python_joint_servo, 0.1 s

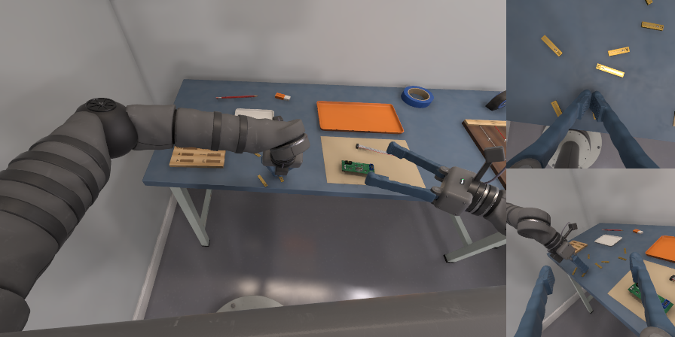R joints -45 46 35 127 137 -48 129, 393 -332 187, 69 70 -18, 69 -71 -14, 124. L joints 78 1 -103 89 -148 89 61, 509 -118 18, 33 -5 -94, -15 -99 0, 0. Camera 92 -6 617, 58 -5 -81, -8 -100 0
right.servo_j([-0.784, 0.803, 0.618, 2.215, 2.399, -0.843, 2.255])
right.gripper.move(0.124)
left.servo_j([1.367, 0.018, -1.799, 1.550, -2.586, 1.551, 1.064])
left.gripper.move(0.000)

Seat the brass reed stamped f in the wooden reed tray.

right.servo_j([-0.785, 0.804, 0.618, 2.216, 2.398, -0.843, 2.256])
left.servo_j([1.378, 0.021, -1.792, 1.542, -2.560, 1.557, 1.040])
